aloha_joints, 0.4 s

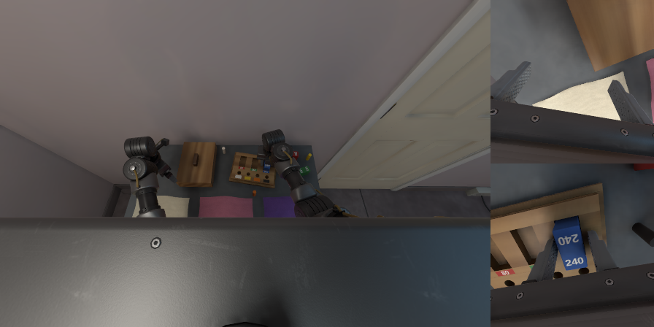R joints 18 -6 -19 71 1 -90 27, 508 -111 844, 0 -1 -100, -16 -99 1, 44. L joints 6 -2 21 102 -13 -107 -47, 429 355 910, 0 0 -100, -63 -78 0, 110. Torso joints 945. Base. Head 0 63. Camera 113 0 1621, 45 0 -89, 0 -100 0
[0.109, -0.026, 0.359, 1.775, -0.224, -1.874, -0.819, 1.00, 0.317, -0.104, -0.325, 1.238, 0.023, -1.573, 0.478, 0.40, 0.945, 0.000, 0.000, 0.000, 0.001, 1.099]

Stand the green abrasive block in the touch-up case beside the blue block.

[0.109, -0.026, 0.358, 1.776, -0.224, -1.874, -0.818, 1.00, 0.299, -0.086, -0.316, 1.403, 0.061, -1.714, 0.518, 0.40, 0.945, 0.000, 0.000, 0.000, 0.001, 1.099]
